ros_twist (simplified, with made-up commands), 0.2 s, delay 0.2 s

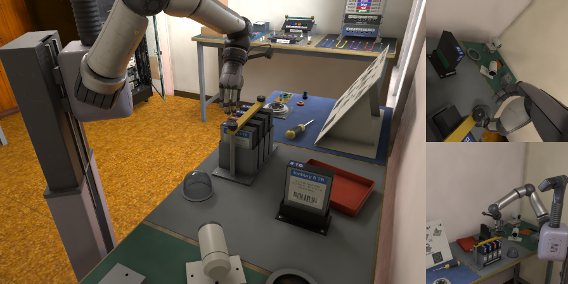R 402 -211 227, 0 0 -100, -50 -87 0, 36, tips 13 15 104, 20 63 105, 5 63 105, -8 34 56. Base. Camera 218 -936 554, 15 85 -50, 98 -19 -3

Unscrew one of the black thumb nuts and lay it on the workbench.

twist: {linear: {x: 0.001, y: 0.002, z: -0.069}, angular: {x: 0.00, y: 0.00, z: 0.00}}
gripper: {position: 0.036}
thumb: {thumb_x: 0.000, thumb_y: 0.000, thumb_z: 0.000}
index: {index_x: 0.000, index_y: 0.000, index_z: 0.000}
middle: {middle_x: 0.000, middle_y: 0.000, middle_z: 0.000}
ring: {ring_x: 0.000, ring_y: 0.000, ring_z: 0.000}
cmd_vel: {linear: {x: 0.000, y: 0.000}, angular: {z: 0.00}}
